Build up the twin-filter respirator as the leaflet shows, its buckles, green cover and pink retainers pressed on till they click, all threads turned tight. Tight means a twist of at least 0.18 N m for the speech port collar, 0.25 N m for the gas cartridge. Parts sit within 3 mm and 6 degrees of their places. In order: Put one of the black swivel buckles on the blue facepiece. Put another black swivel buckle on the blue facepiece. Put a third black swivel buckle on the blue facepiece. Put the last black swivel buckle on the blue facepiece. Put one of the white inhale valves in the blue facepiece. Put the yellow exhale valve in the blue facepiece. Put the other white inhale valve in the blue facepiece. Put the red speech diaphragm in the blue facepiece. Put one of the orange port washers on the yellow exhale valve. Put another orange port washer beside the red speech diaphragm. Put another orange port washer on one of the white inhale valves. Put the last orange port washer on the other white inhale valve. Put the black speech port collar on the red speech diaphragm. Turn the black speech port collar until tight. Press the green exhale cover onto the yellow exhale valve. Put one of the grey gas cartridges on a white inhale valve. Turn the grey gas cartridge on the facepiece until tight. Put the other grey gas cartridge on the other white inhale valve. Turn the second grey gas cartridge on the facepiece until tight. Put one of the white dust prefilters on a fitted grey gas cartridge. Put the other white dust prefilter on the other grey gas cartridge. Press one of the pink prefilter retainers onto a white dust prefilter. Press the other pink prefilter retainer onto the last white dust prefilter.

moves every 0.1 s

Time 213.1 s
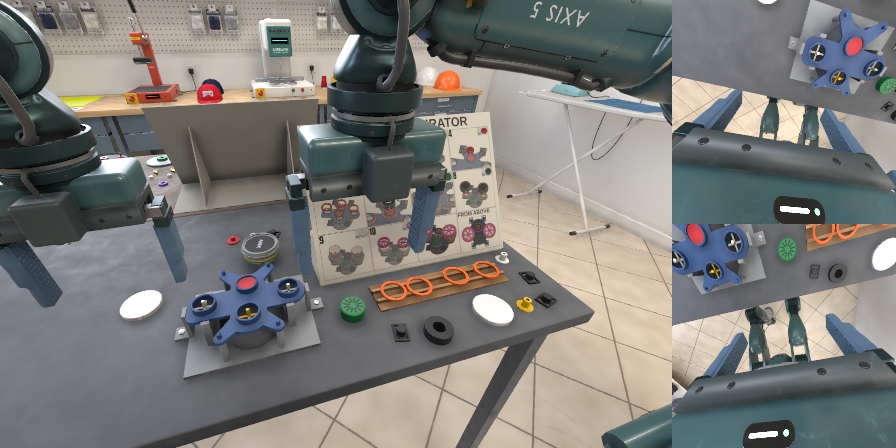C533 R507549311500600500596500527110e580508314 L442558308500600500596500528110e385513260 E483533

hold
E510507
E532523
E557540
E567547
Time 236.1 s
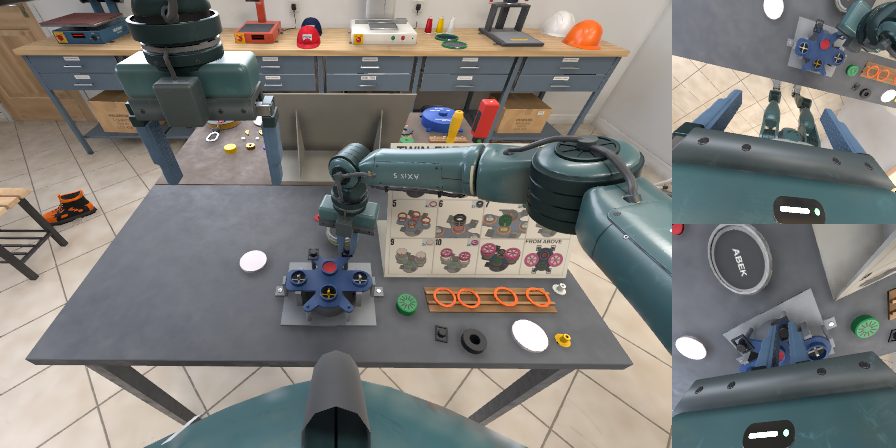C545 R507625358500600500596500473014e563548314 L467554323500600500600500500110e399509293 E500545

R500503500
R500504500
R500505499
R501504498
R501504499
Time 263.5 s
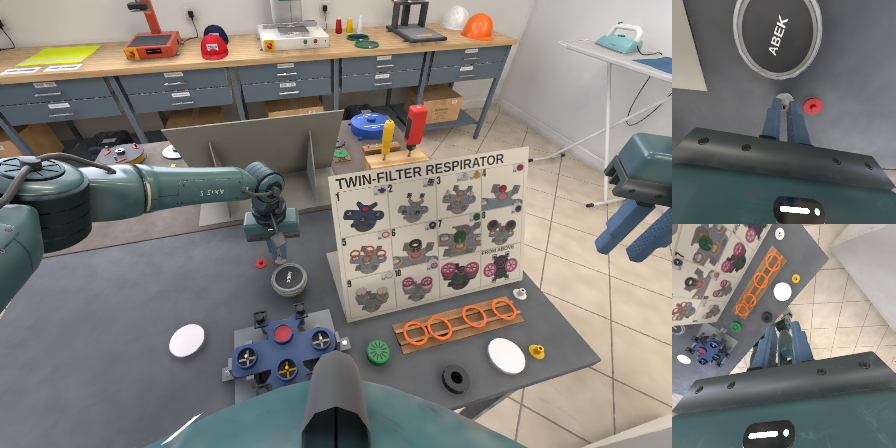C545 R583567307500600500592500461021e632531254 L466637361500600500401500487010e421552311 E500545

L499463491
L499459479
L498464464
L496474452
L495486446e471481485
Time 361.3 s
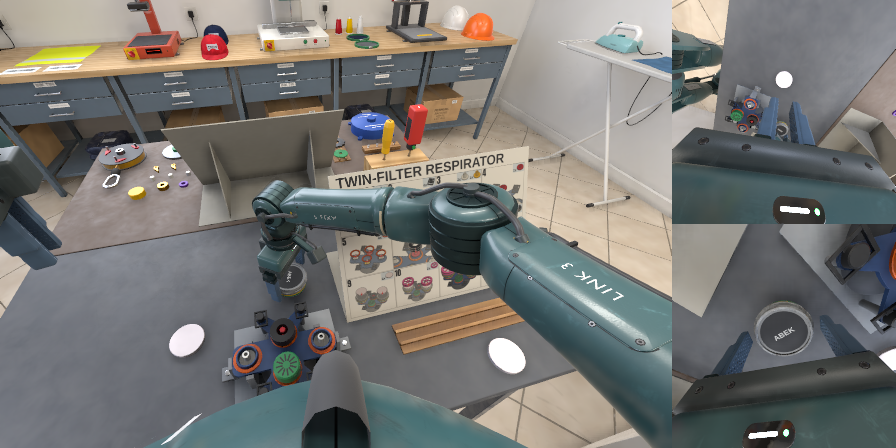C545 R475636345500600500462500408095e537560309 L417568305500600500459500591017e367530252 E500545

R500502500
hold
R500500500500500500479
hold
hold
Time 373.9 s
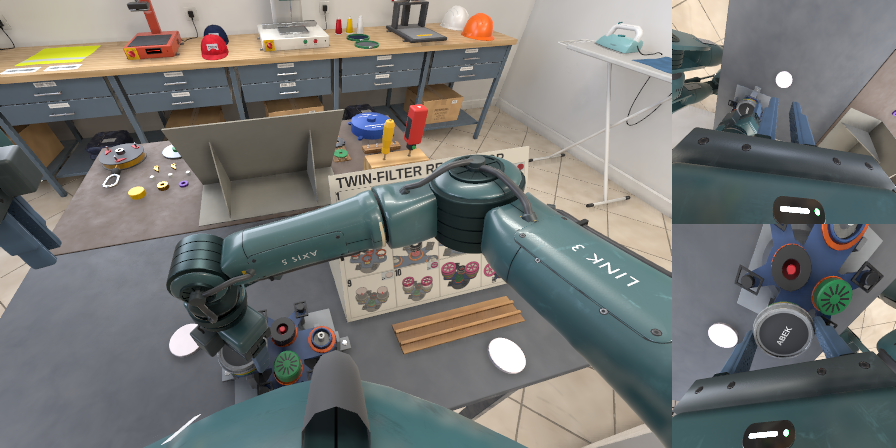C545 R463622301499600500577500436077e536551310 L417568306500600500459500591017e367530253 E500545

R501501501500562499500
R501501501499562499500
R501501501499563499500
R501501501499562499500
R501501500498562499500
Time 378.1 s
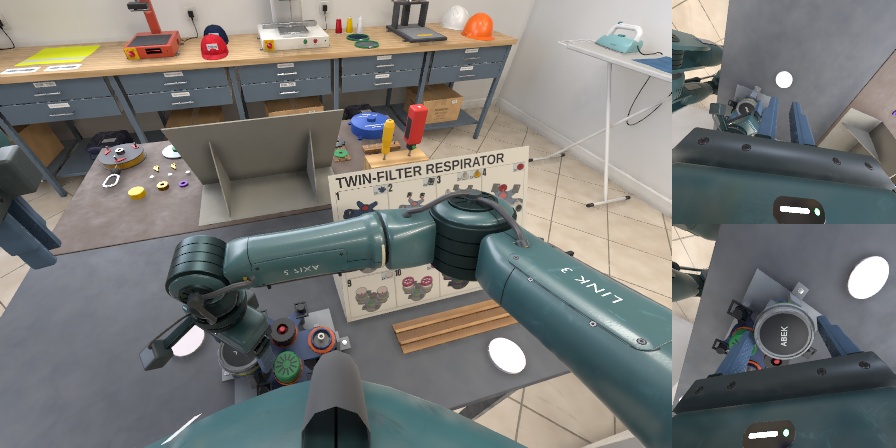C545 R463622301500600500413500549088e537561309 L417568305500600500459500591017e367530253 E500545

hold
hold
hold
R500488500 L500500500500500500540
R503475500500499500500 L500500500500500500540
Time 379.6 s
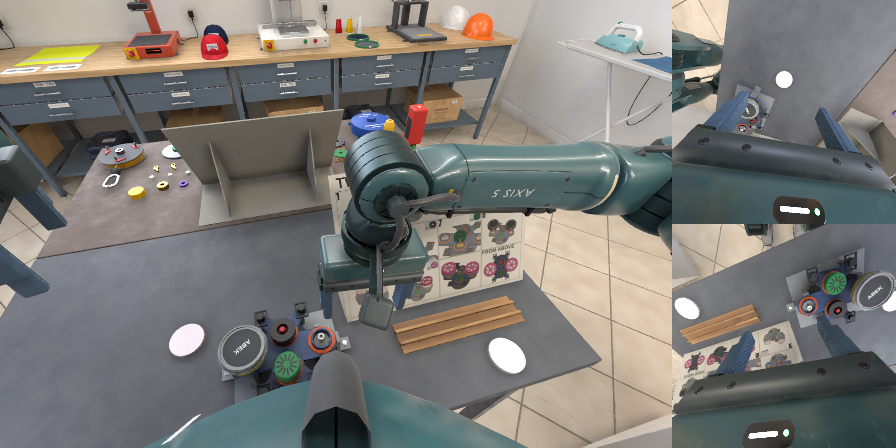C545 R512592304499600501402499483088e584545309 L417568305500600500459500591095e367530252 E500545

R557481503499479499500
R558480503500479499500
R558480504500478499500
R558480504500478499500
R557481504500479500500
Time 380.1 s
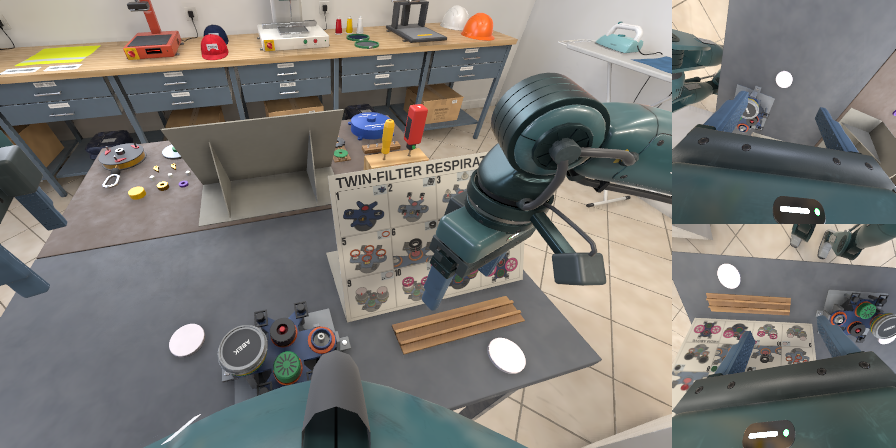C545 R542581305499600500416499446088e612541291 L417568305500600500459500591095e367530252 E500545

R556481504500480500500
R557480504500480499500
R557480504500480499500
R555481503500479499500
R550483503500479499500
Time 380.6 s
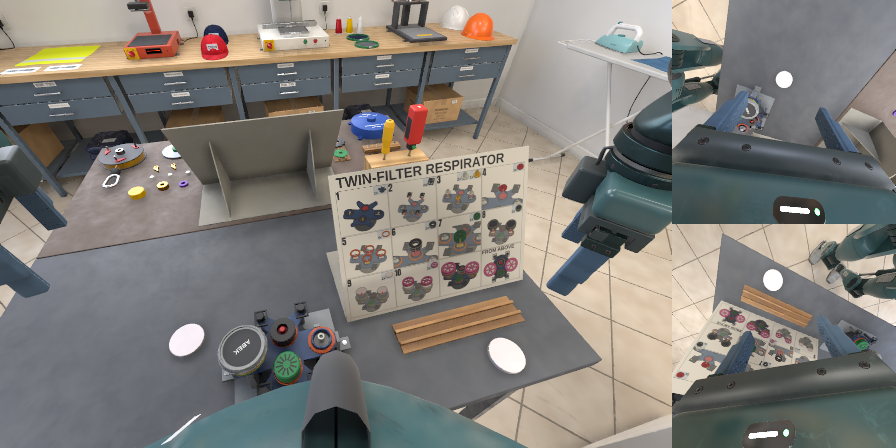C545 R572571307499600500441499419088e628539266 L417568306500600500459500591095e367530252 E500545

R540486503500481499500
R528491502500483500500
R514495501500489500500
hold
hold
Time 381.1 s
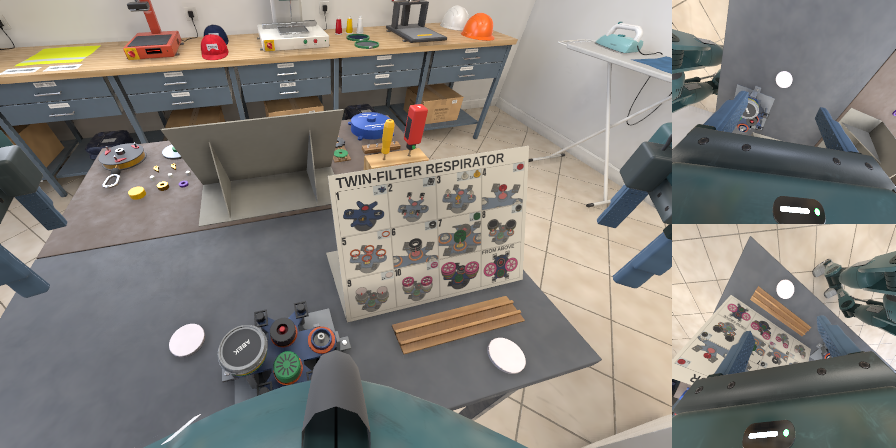C545 R582567307499600500458499409088e631538257 L417568305500600500459500591095e367530252 E500545

hold
hold
hold
B500499497
B498497487
B496494472
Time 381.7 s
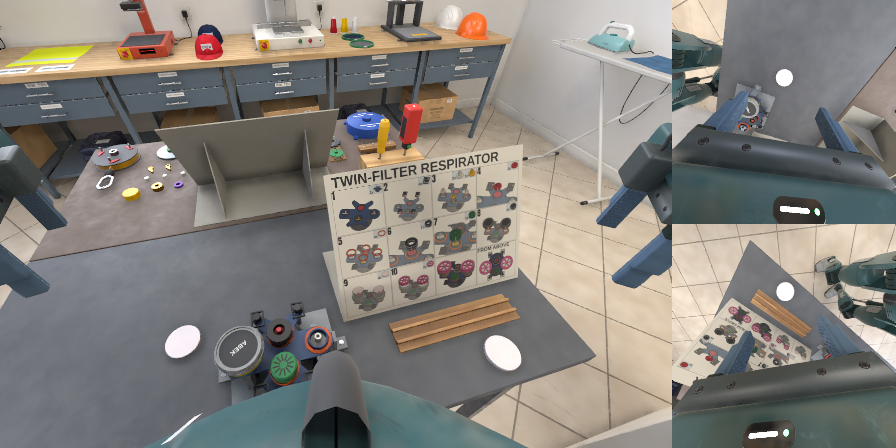C545 R582567307500600500458499409088e631538259 L417568305500600500459500591095e366530251 E500545

B495492458
B493489445
B492487436
B491485429
B490485425
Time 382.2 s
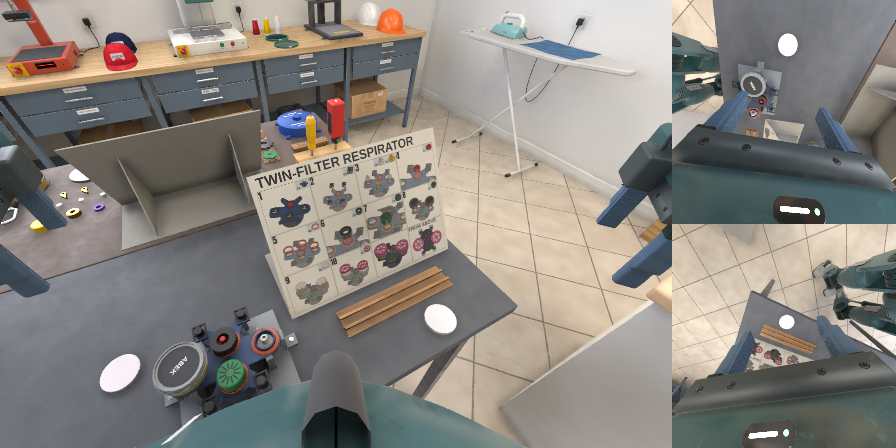C545 R582567307500600500458500409088e630538262 L417568306500600500459500591095e365530249 E500545

B490485425
R500500500 B490486428
B491487433
B492488442
B494490453
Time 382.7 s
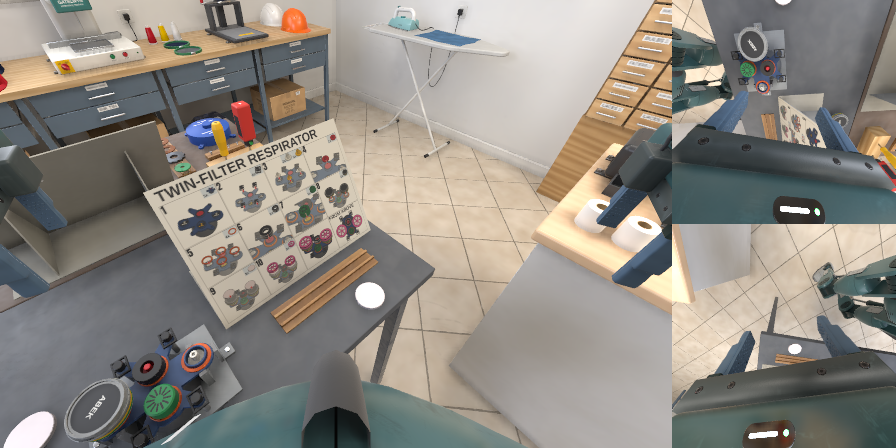C545 R582567307499600500458500409088e630538260 L417568306500600500459500591095e365530251 E500545

B496493466
B498497481
B500499491
B502500488
B504500475
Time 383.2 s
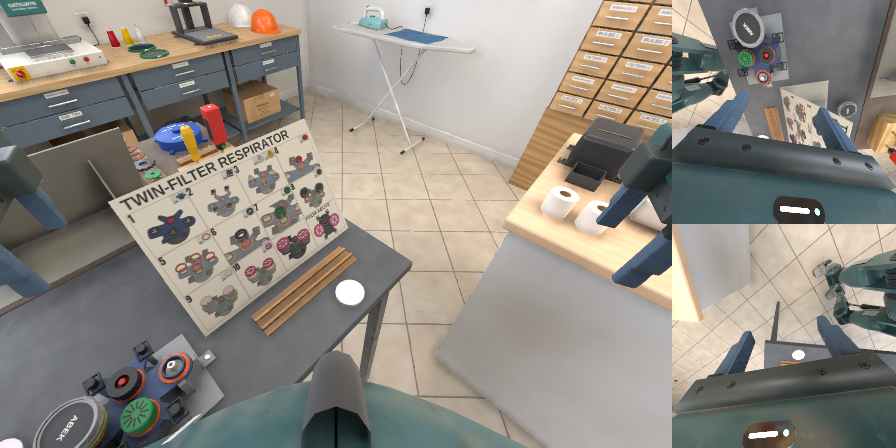C545 R582567307500600500458500409088e631538259 L417568306500600500459500591095e367530251 E500545

B506499459
B507498446
B509498436
B509498430
B510499425
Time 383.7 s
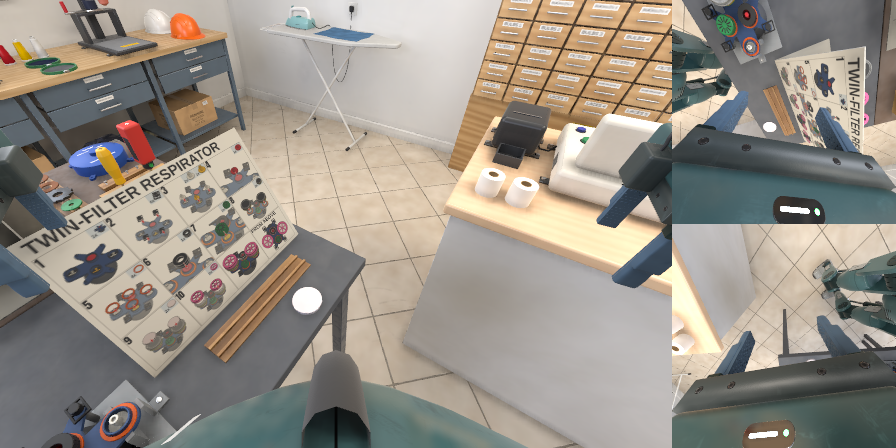C545 R582567307500600500458500409088e630538260 L417568305500600500459500591095e366530248 E500545

B510499424
B510498427
B509498433
B508499443
B507499454
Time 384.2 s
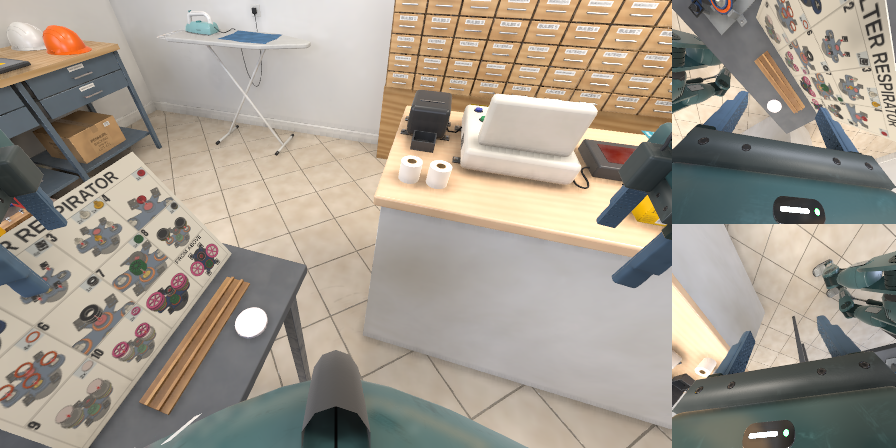C545 R582567307499600500458499409088e631538259 L417568305500600500459500591095e366530250 E500545

B505499468
B502500483
hold
hold
hold
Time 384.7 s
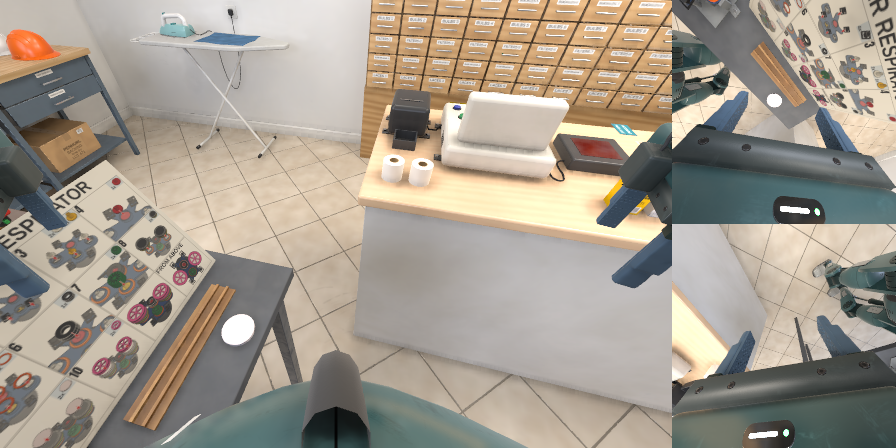C545 R582567307500600500458500409088e632538258 L417568306500600500459500591095e367530253 E500545

hold
hold
hold
hold
L492499505
L482499510500501500500
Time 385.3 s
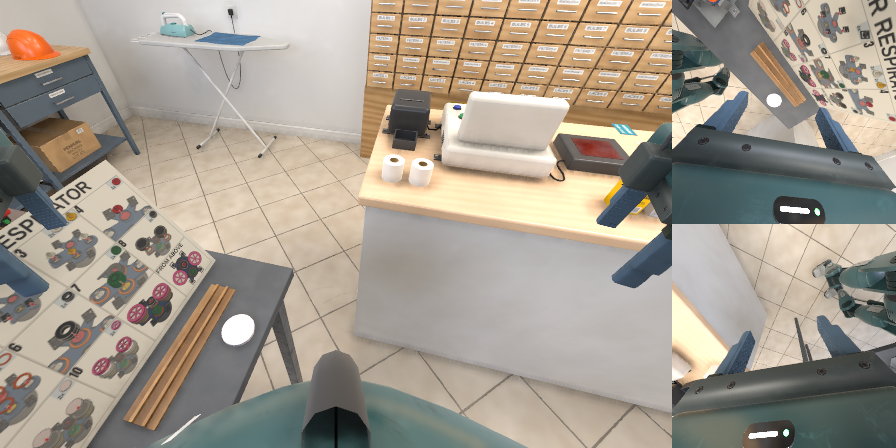C545 R582567307500600500458499409088e631538257 L416567306500600500459500591095e367530252 E500545

L466500512
L454501513
L445503515
L443503516500501500500
L440503515
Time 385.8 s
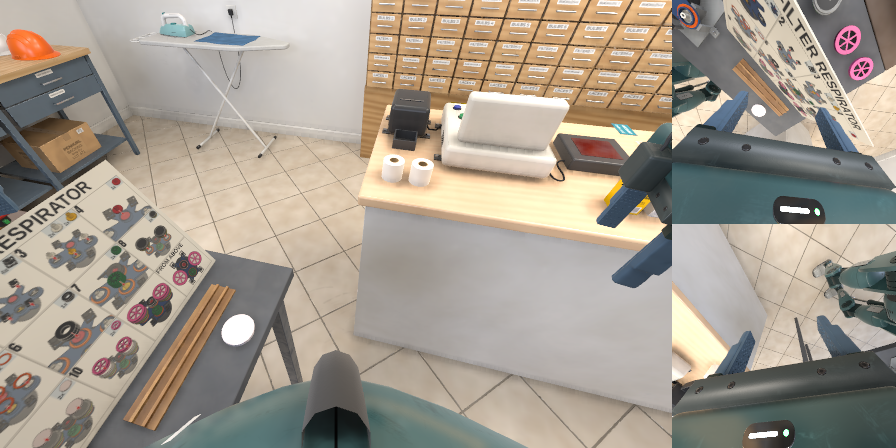C545 R582567307499600500458500409088e631538257 L392568314501600500460500592095e365535247 E500545

L439503512
L440502505
L440499498
L441498491
L446498486
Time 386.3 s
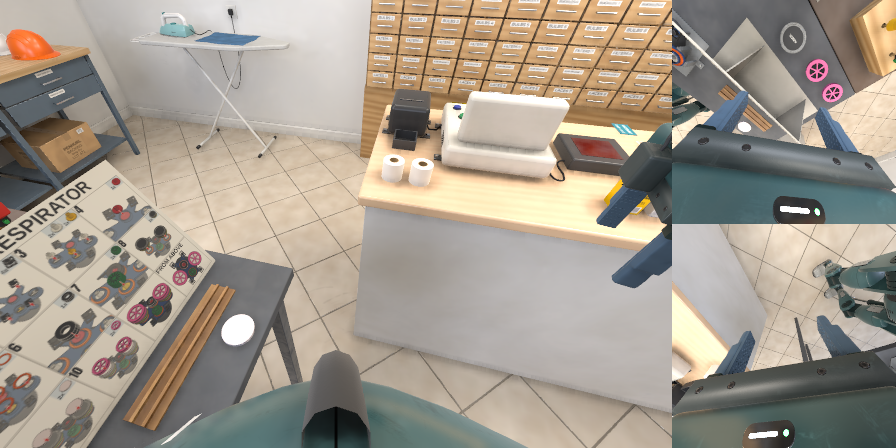C545 R582567307499600500458499409088e631538257 L361569315501600500460501592095e365537244 E500545

L455497486
L468497489
L483498494
hold
hold
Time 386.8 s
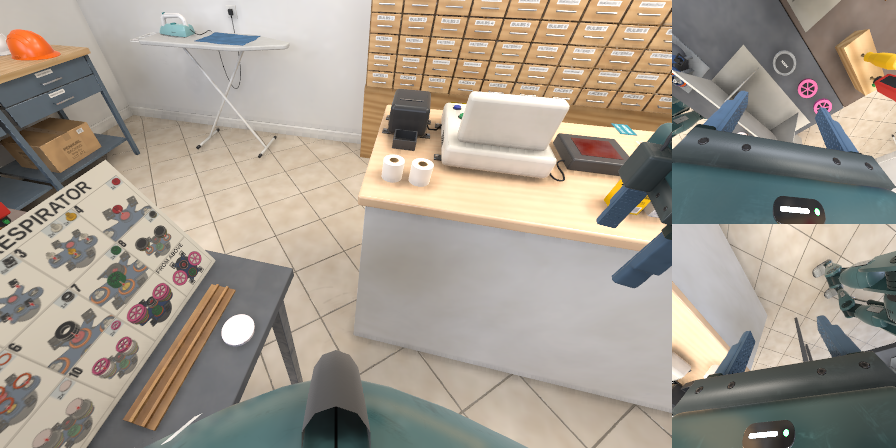C545 R582567307500600500458499409088e631538257 L346568310500600500460500592095e365538242 E500545

hold
L500510500
L500522500
L500536500
L500544501
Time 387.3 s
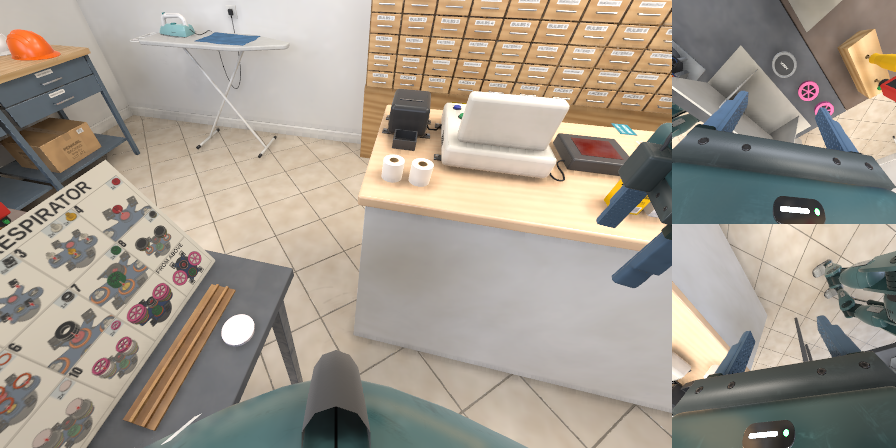C545 R582567307500600500458499409088e631538257 L346576311500600500460500592095e364540240 E500545

L499551501
L500553501
L500555500
L500556500
L499554500
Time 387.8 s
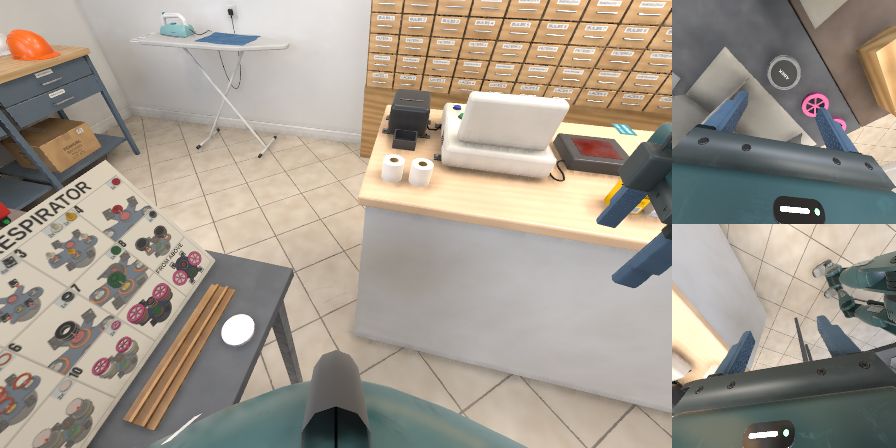C545 R582567307500600500458500409088e631538257 L346604311500600500460500592095e364541239 E500545

L500550501
L500541501
L500531500
L500521500
L500513500
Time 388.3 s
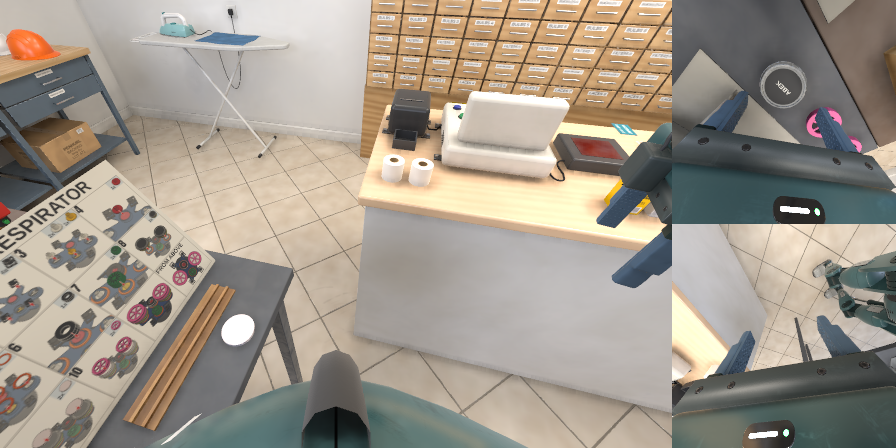C545 R582567307500600500458499409088e631538257 L346624310500600500460500592095e365542243 E500545

L500507500
hold
hold
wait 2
L497503497
L494509494
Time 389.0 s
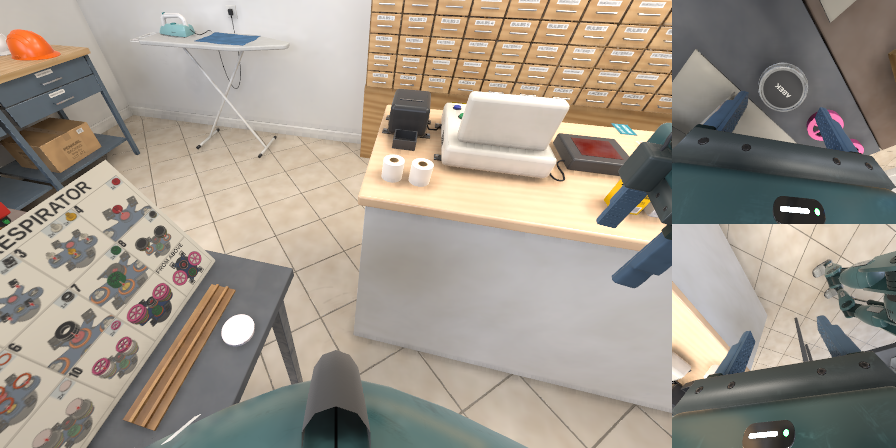C545 R582567307500600500458499409088e631538257 L345627310500600500460500592095e365542244 E500545

L494519494
L498526498
L500523500
L500515501
L500506500
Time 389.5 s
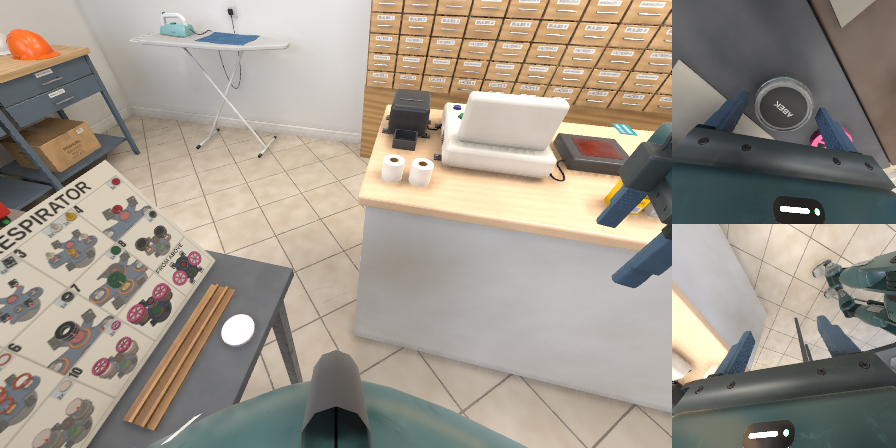C545 R582567307500600500458499409088e631538257 L344637309500600500460500592095e365543248 E500545

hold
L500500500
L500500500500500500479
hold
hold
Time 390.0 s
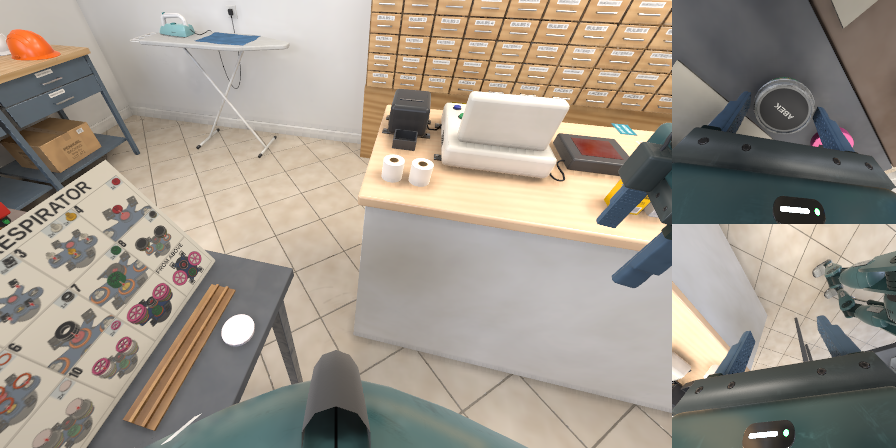C545 R582567307500600500458499409088e631538257 L344637309500600500460500592083e365543248 E500545

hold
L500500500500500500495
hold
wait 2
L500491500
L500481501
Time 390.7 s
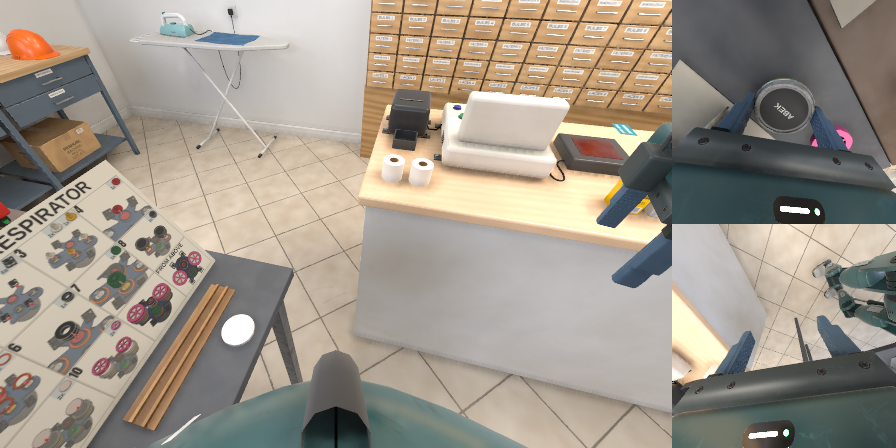C545 R582567307500600500458499409088e631538257 L344635309500600500460500592076e365543247 E500545

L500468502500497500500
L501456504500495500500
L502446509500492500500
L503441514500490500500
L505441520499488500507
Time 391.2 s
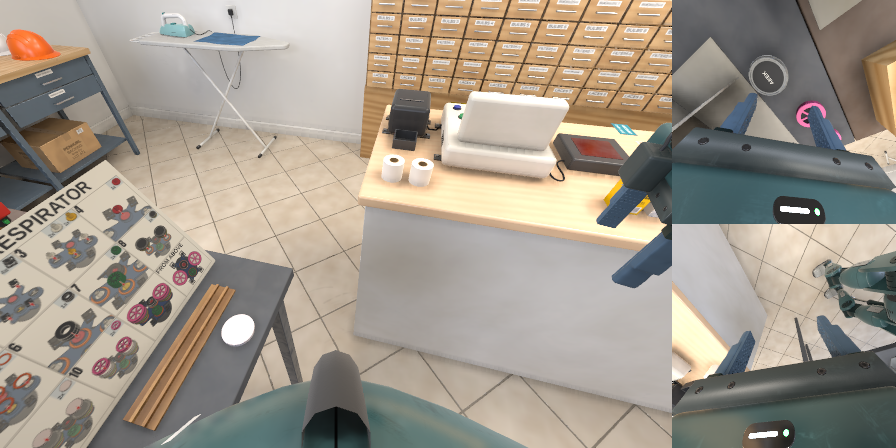C545 R582567307500600500458499409088e631538258 L345609313500600500449500586072e365541242 E500545

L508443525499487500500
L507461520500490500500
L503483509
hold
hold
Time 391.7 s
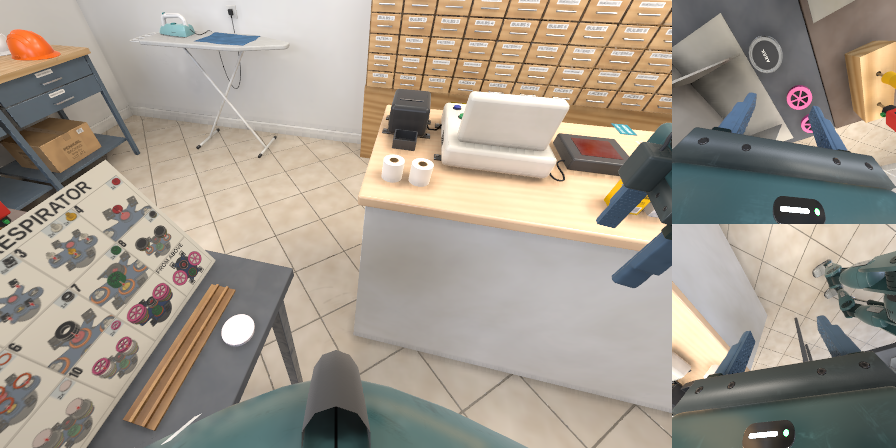C545 R582567307500600500458500409088e631538258 L347596320500600500439500579074e365539247 E500545

hold
L501508494500503500521
L501518488500506500500
L500529480500509500500
L500537475500511500500
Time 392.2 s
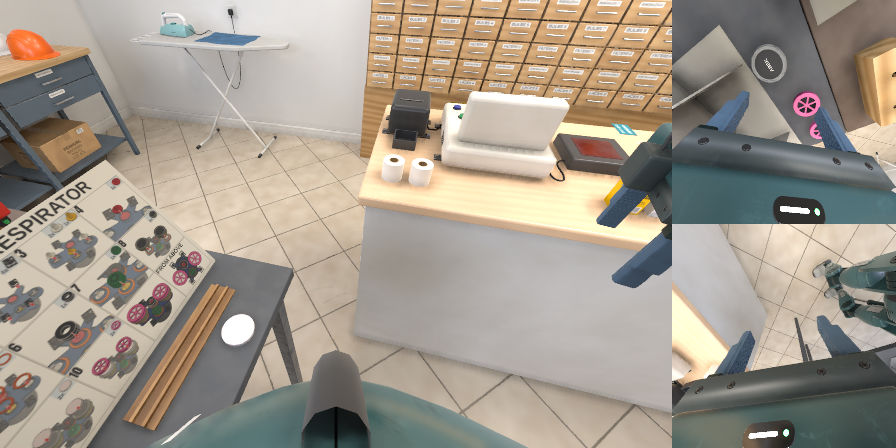C545 R582567307500600500458499409088e631538257 L347604314500600500447500585095e365540243 E500545

L501542472500512500500
L501543474500511500500
L501537483500508500500
L500530491500505500500
L500521497
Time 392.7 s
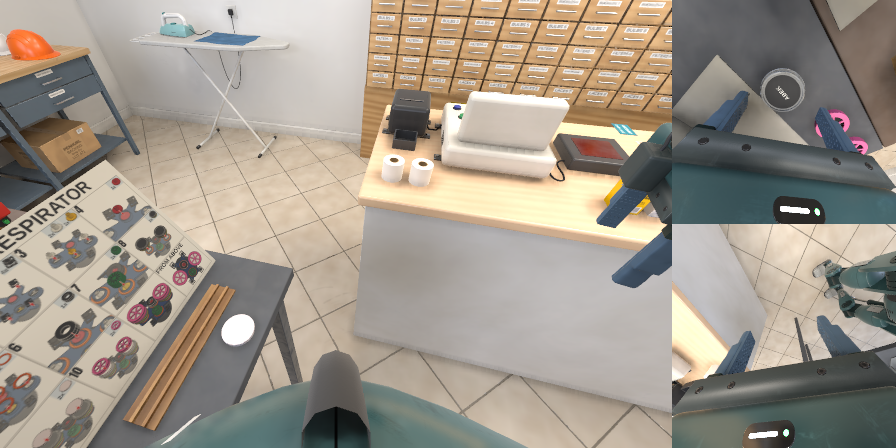C545 R582567307500600500458499409088e631538257 L347624304500600500461500592095e364542236 E500545

L500514499
L500507500
hold
hold
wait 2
L501509500
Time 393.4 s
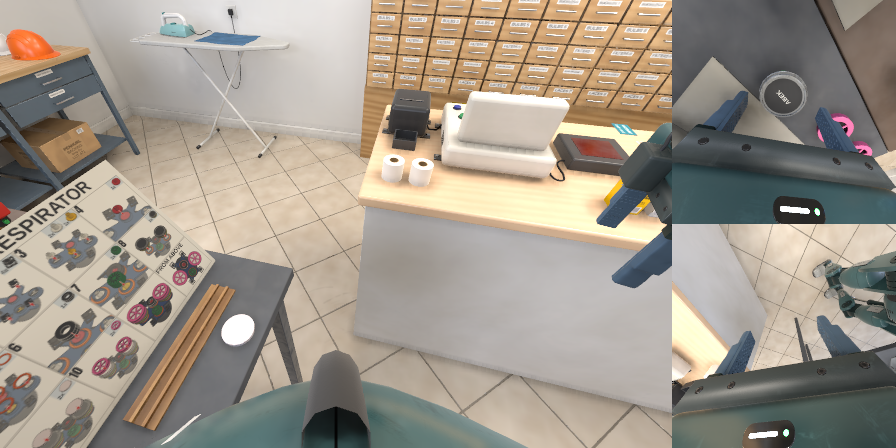C545 R582567307500600500458499409088e631538257 L348626304500600500461500592095e364542237 E500545

L501519500
L501522500
L500520500
L500515500
L500511500
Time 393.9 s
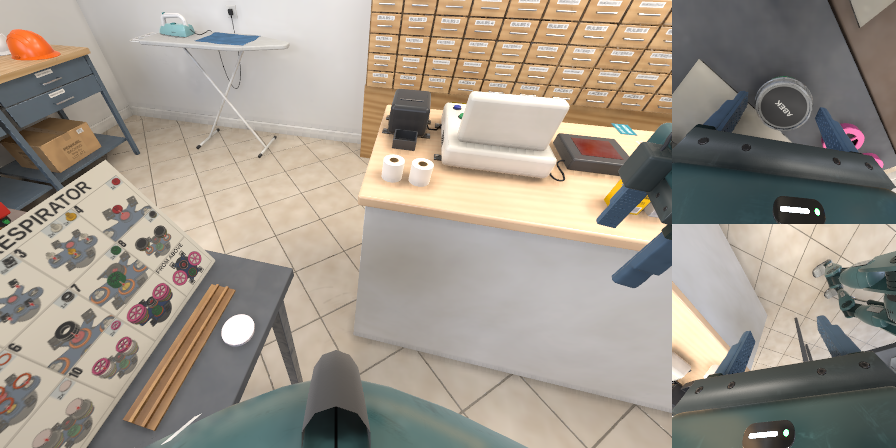C545 R582567307500600500458499409088e631538257 L348636304500600500461500592095e365543242 E500545

hold
L500502500
hold
L500500500500500500479
hold
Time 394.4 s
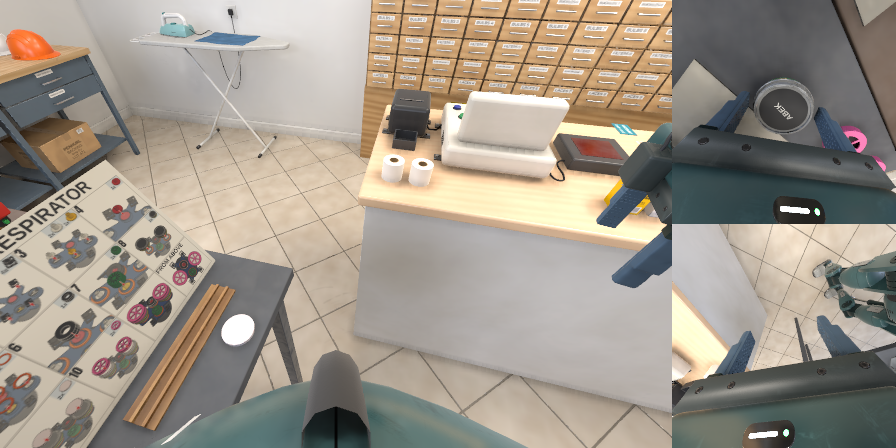C545 R582567307500600500458499409088e631538257 L348637304500600500461500592087e365543243 E500545

hold
hold
L500500500500500500495
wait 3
L500492500
L500482500
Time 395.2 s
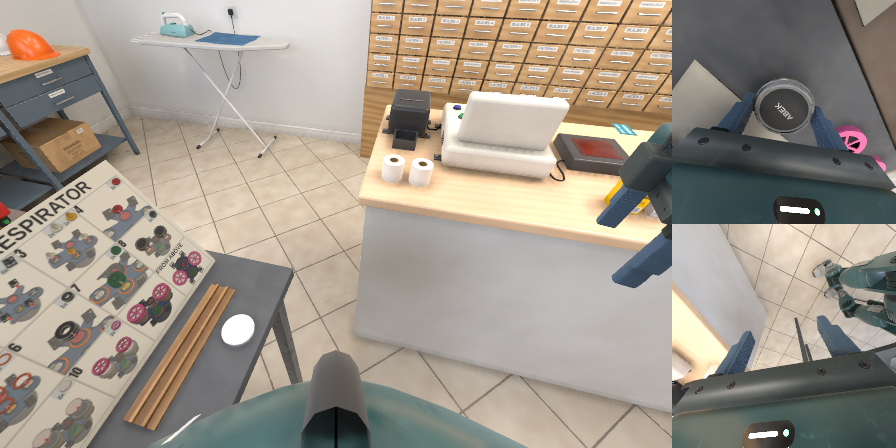C545 R582567307500600500458499409088e631538257 L348636304500600500461500592076e365543242 E500545

L500468501500498500500
L501457502500496500500
L501447505500493500500
L501442508499492499500
L503439513499489499500
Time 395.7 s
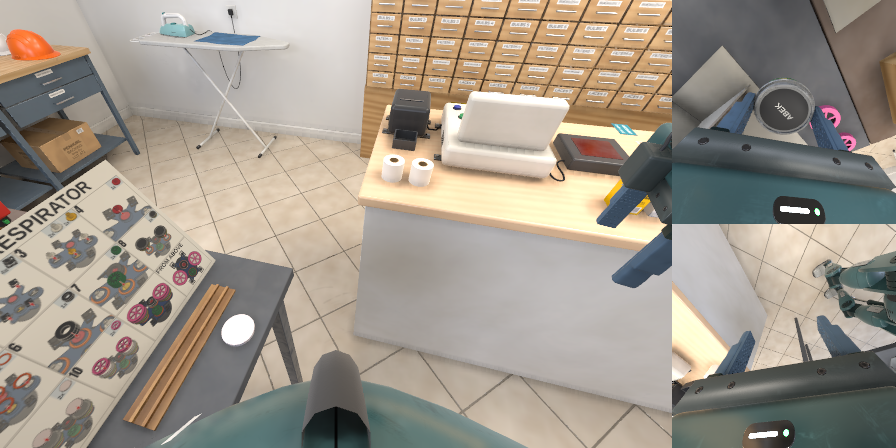C545 R582567307500600500458499409088e631538258 L348613306500600500453500588076e364541235 E500545

L503442517500486500500
L505443523500482500500
L506447529500479500500
L509451535500476500500
L512455539500473500500
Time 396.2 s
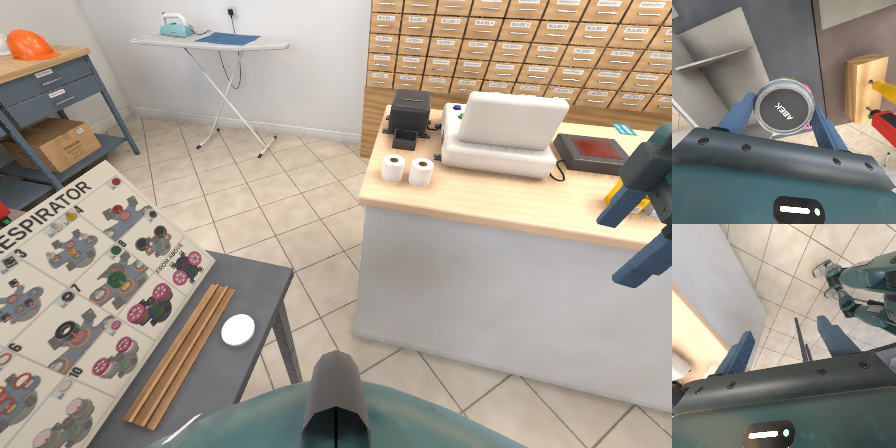C545 R582567307500600500458500409088e631538257 L351584320500600500426500567076e365539247 E500545

Re500501500 L516456541500469500500e510482545
L521458540499466500500e513478544
L531461531500466500500e512480533
L542467520500467500500
L550473505500472501500
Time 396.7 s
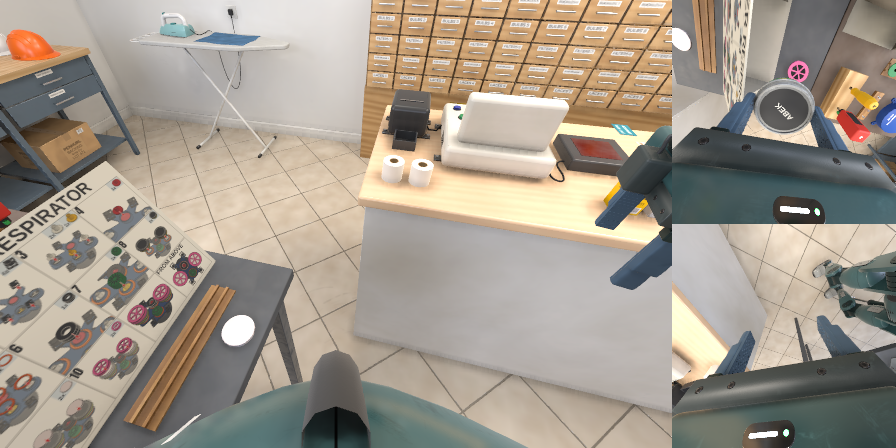C545 R582568307500600499458499409088e631539257 L365564337500600500401500514076e371531266 E500545

L556481492500478500500
L556489482500484500500
L557494476500488499500
L556498473500491499500
L556500471499493499500
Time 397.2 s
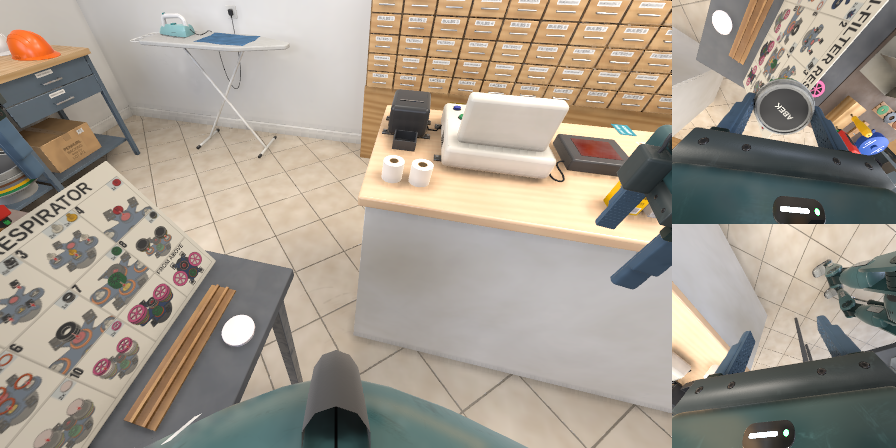C545 R582568307500600500458499409088e631539258 L394557328500600501401500486076e370531263 E500545

L554502470499494499500
L554503469499494499500e501496500
L552505469500494499500e502495502
L548506471500494499500e503494505
L540508476499493499500
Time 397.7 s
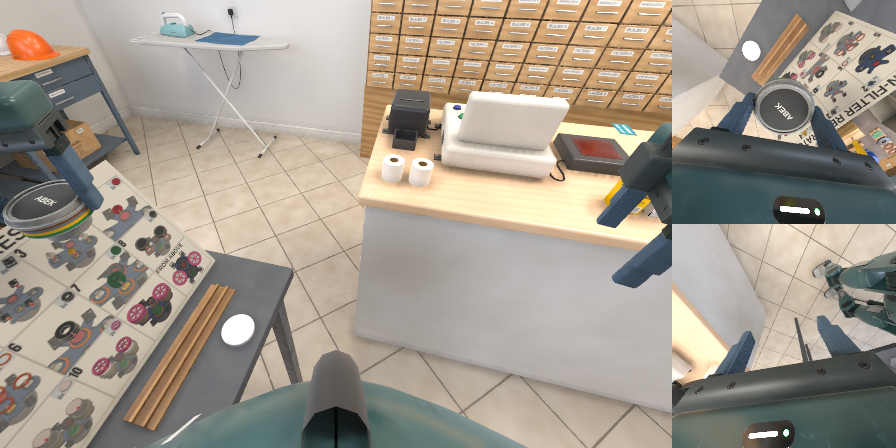C545 R582567307500600500458499409088e631539258 L421559313500600501403500475076e370528264 E500545

L529509483499493499500
L515507491499495499500
L505503496
L501500499500500500500
L500500500
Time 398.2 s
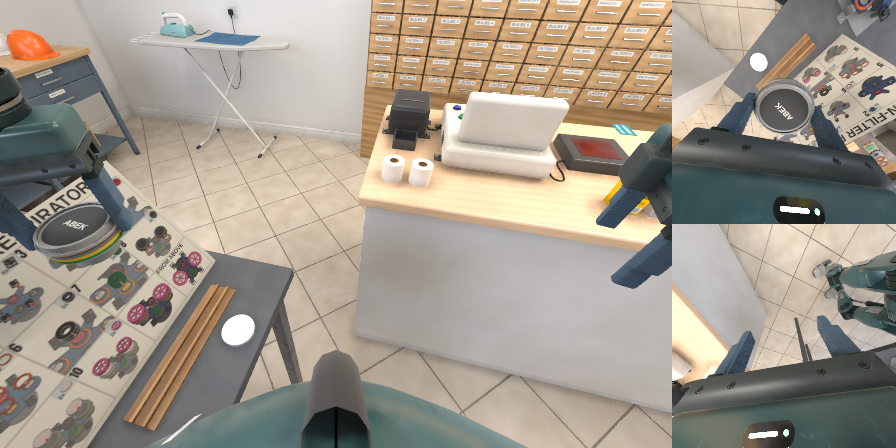C545 R582567307500600500458499409088e631539258 L429561308500600500405500468076e371528266 E500545

B500500501
B498500508
B494499520
B489499535
B484498548
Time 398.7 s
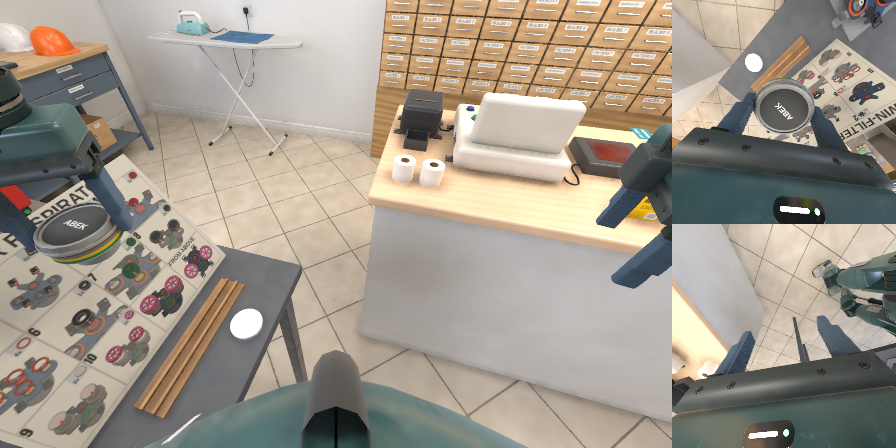C545 R582567307499600499458499409088e631539257 L429561308500600500405500468076e371528265 E500545

B481498559
B479497568
B478497573
B477497575
B477497574
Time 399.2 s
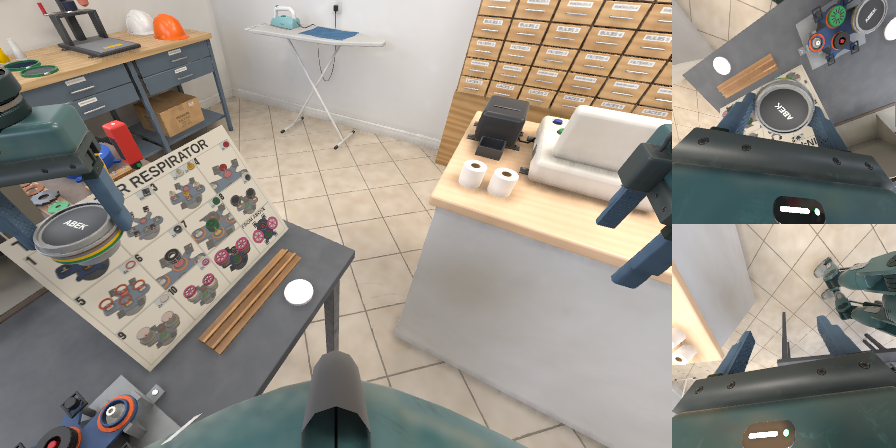C545 R582567307500600499458499409088e631539258 L429561308500600500405500468076e371528266 E500545

B478497568
B480497562
B484498551
B489499538
B493500523
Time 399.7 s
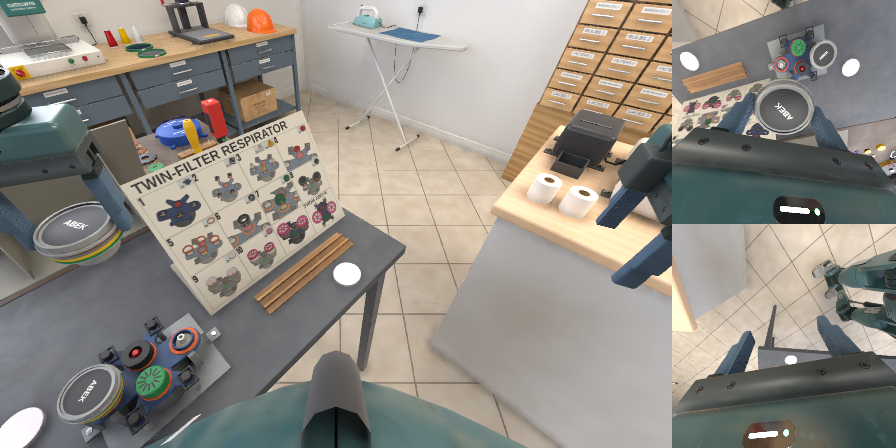C545 R582567308500600500458500409088e631539258 L429561308500600500405500468076e371528266 E500545

B497500509
hold
hold
hold
hold
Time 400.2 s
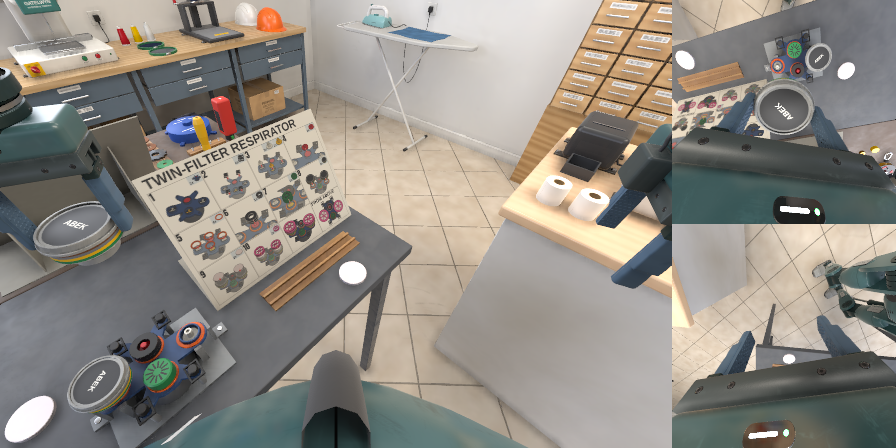C545 R582567307500600500458499409088e631539258 L429561308500600500405500468076e371528266 E500545

hold
hold
L500501500500499500500
L501509501500495500500
L502519502500490500500
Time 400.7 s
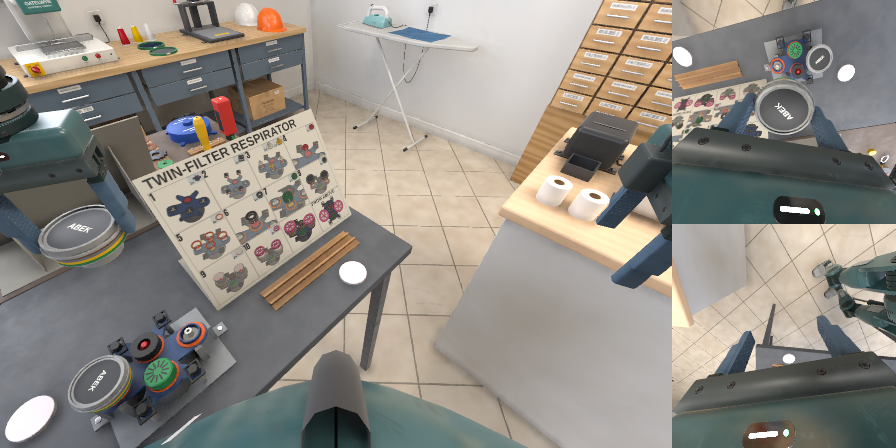C545 R582567307500600500458499409088e631539258 L430564308500600500407500463076e371528266 E500545

L504531502500486500500
L505542502500483500500
L506549502500480500500
L507553503500478500500
L507554503501478500500
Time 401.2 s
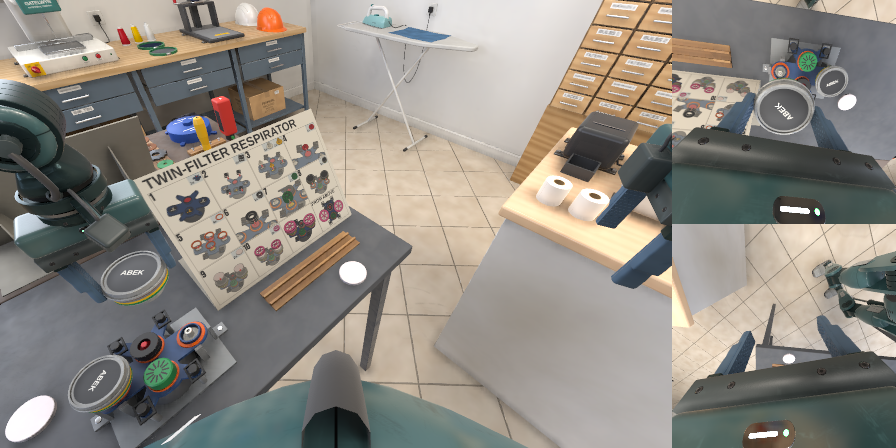C545 R582567307500600500458499409088e631539258 L433588309500600499425500434076e371534267 E500545

L507554503501479500500e502511507
L507552502501480500500
L506549502500482500500
L504540501500487500500
L502530501500491500500
